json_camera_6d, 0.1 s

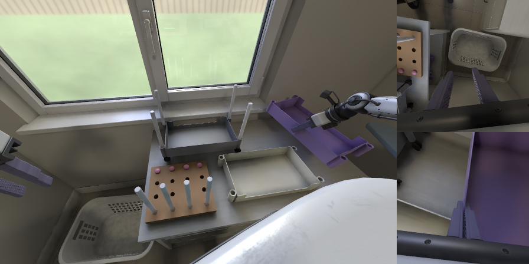R 496 -14 675, -18 31 93, 93 -25 26, 3. L -416 135 331, -2 66 75, -90 32 -30, 44. Base. Head -25 44. Camera 1372, 0 -72 -69
{"right": {"position": [0.496, -0.014, 0.675], "rotation": [-0.317, -0.916, 0.247, 0.932, -0.253, 0.259], "gripper": 0.003}, "left": {"position": [-0.416, 0.135, 0.331], "rotation": [0.434, 0.684, -0.586, -0.901, 0.316, -0.297], "gripper": 0.044}, "base": [0.000, 0.000, 0.000], "head": [-0.438, 0.767]}

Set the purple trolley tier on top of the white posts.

{"right": {"position": [0.465, -0.046, 0.643], "rotation": [-0.372, -0.912, 0.174, 0.902, -0.311, 0.300], "gripper": 0.000}, "left": {"position": [-0.416, 0.135, 0.331], "rotation": [0.434, 0.685, -0.586, -0.901, 0.317, -0.297], "gripper": 0.044}, "base": [0.000, 0.000, 0.000], "head": [-0.439, 0.767]}
